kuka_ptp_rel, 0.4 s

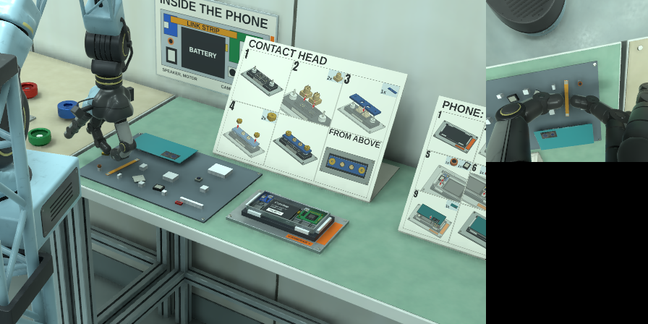R joints 3 42 4 119 -4 20 -54, 616 14 52, -1 2 -100, 52 86 1, 9, tips 0 -17 158, 30 125 157, 0 15 160, -30 119 162. Torso joints 574. Camera -920 -647 975, 85 19 -49, 24 -97 3

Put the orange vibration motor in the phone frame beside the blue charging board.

PTP_REL {A1 -5.10, A2 1.33, A3 -2.02, A4 -0.12, A5 0.45, A6 -2.14, A7 4.66}
GRIP(8.2)
SET_ring({ring_x 0.0, ring_y -1.3, ring_z 1.1})
